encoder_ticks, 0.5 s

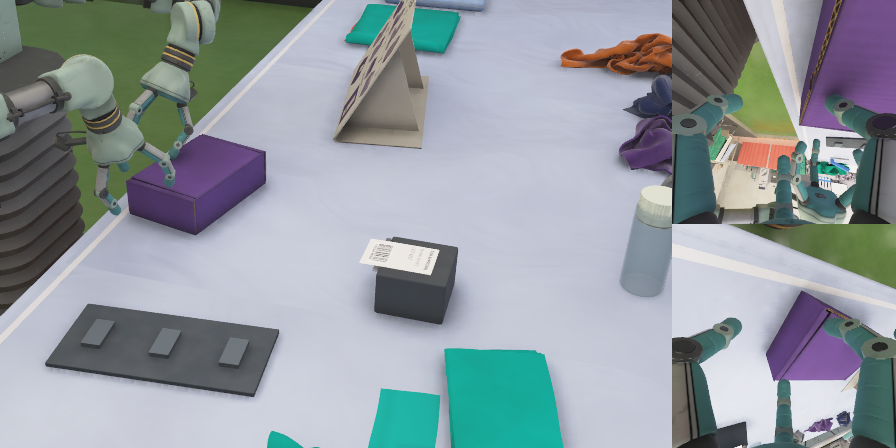R joints 86 44 -87 113 -112 83 148, 476 -116 899, 8 36 -93, 22 90 37, 99, tips 0 -58 147, 49 28 147, -50 29 147. L joints 78 35 -78 107 -99 85 65, 422 25 911, -22 -53 -82, 89 24 -40, 99, tips 0 57 146, 50 -29 147, -50 -29 147. Torso joints 307. Base. Camera 1204 -1349 1656, -24 82 -51, 95 30 3
3032,2549,1058,3329,768,2988,3730,99,0,-58,147,49,28,147,-50,29,147,2937,2443,1164,3270,920,3020,2788,99,0,57,146,50,-29,147,-50,-29,147,307,0,0,2048

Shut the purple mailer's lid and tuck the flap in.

3031,2548,1057,3328,768,2988,3729,99,0,-59,147,50,29,147,-50,29,146,2926,2443,1159,3266,915,3012,2785,100,0,58,147,51,-28,147,-50,-29,147,307,0,0,2048
